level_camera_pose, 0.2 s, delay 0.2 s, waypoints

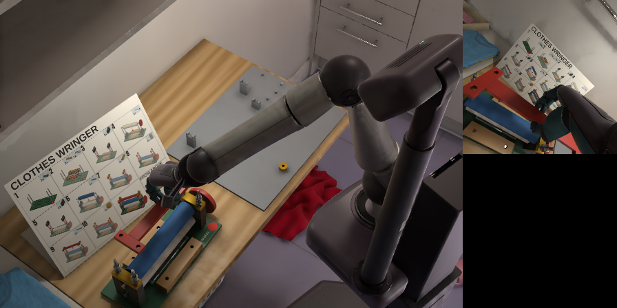R -158 1313 906, 0 100 0, -84 0 55, 24, tips 15 27 124, 23 66 125, 5 66 125, -10 43 56, -22 41 51. Base. Camera 1534, 0 78 63, 100 0 0
R461828477500600500416500555024t500500500i500500500m500500500r500500500l500500500 B500500500

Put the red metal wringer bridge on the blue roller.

R456832468500600500416500554008t503533487i498482494m500483493l501499501
